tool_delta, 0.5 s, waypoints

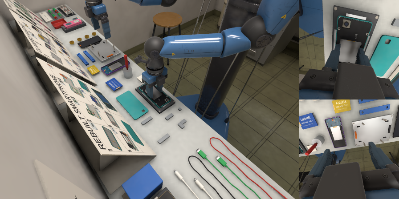R -231 420 751, 0 100 0, -63 0 78, 94. L 9 571 503, 0 100 0, -78 0 -62, 43. Base. Camera 605, -2 78 63, 100 2 0

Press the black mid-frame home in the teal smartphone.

R501500501 L500500516 B499500500
